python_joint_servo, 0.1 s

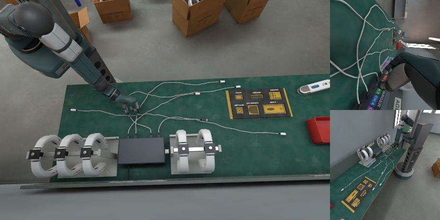R joints -94 57 116 -49 -60, 45 563 98, 49 53 -69, -74 68 0, 16, tips 15 25 124, 15 69 126, 6 43 74. Torso joints 716. Base. Camera 174 892 989, -26 -21 -94, -55 83 -3
arm.servo_j([-1.636, 0.989, 2.031, -0.863, -1.043])
arm.gripper.move(0.016)
arm.move_thumb(0.015, 0.025, 0.124)
arm.move_index(0.015, 0.069, 0.126)
arm.move_middle(0.006, 0.043, 0.074)
torso.move(0.716)
base.move(0.000, 0.000, 0.000)

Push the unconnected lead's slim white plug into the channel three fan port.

arm.servo_j([-1.637, 0.989, 2.029, -0.861, -1.041])
arm.gripper.move(0.017)
arm.move_middle(0.006, 0.044, 0.074)
base.move(-0.001, 0.000, -0.004)
